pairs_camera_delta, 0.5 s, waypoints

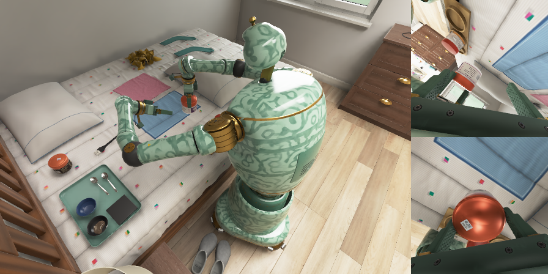R -88 -205 1113, -2 64 77, -4 -77 64, 88. L -222 -133 1060, 68 3 73, -72 -19 67, 110. Base. Camera 923, 2 -65 -76

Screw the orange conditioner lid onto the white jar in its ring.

R: position x=+4 y=-23 z=-10 rotation rx=+0.9 ry=-40.0 rz=-48.4 grip=-24 | L: position x=+62 y=-42 z=+46 rotation rx=+38.7 ry=+22.0 rz=+2.6 | base forward=+0 left=+0 turn_left=+0.0
